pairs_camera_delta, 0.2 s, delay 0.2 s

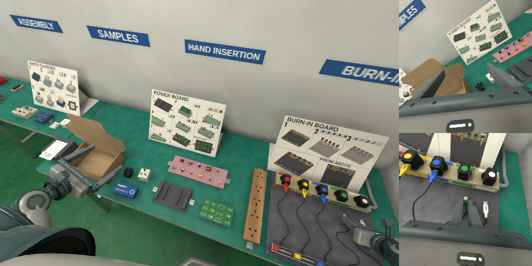R 635 374 763, 17 2 99, 97 19 -17, 15. L -375 101 710, 32 -37 88, 80 60 -4, 128. Base. Camera 839, 0 -66 -75

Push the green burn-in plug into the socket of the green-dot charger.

R: position x=-4 y=-25 z=-12 rotation rx=-0.1 ry=+0.9 rz=+1.2 grip=-15 | L: position x=+0 y=+0 z=+0 rotation rx=+0.0 ry=+0.1 rz=+0.0 | base forward=+0 left=+0 turn_left=+0.0
